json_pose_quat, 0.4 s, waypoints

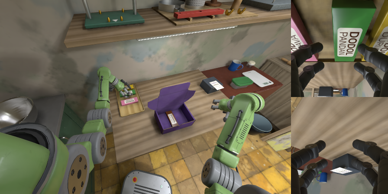R 580 -363 126, 52 -11 -85, 22 98 0, 43, tips 18 -30 147, 18 29 147, -18 29 147, -18 -30 147. L 663 270 41, 25 -47 -85, 89 46 1, 56, tips 18 37 147, 18 -35 147, -18 -35 146, -18 35 147. Base. Camera 109 16 694, 63 13 -77, 20 -98 0
{"right": {"position": [0.580, -0.363, 0.126], "rotation": [0.274, 0.104, 0.956, -0.030], "gripper": 0.043, "thumb": [0.018, -0.030, 0.147], "index": [0.018, 0.029, 0.147], "middle": [-0.018, 0.029, 0.147], "ring": [-0.018, -0.030, 0.147]}, "left": {"position": [0.663, 0.270, 0.041], "rotation": [0.238, 0.502, 0.819, -0.140], "gripper": 0.056, "thumb": [0.018, 0.037, 0.147], "index": [0.018, -0.035, 0.147], "middle": [-0.018, -0.035, 0.146], "ring": [-0.018, 0.035, 0.147]}, "base": [0.000, 0.000, 0.000]}

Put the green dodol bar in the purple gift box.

{"right": {"gripper": 0.044, "index": [0.018, 0.030, 0.147], "middle": [-0.018, 0.030, 0.147], "ring": [-0.018, -0.029, 0.147]}, "left": {"position": [0.663, 0.268, 0.029], "rotation": [0.236, 0.502, 0.820, -0.144], "gripper": 0.053, "thumb": [0.019, 0.034, 0.147], "index": [0.018, -0.036, 0.147]}}
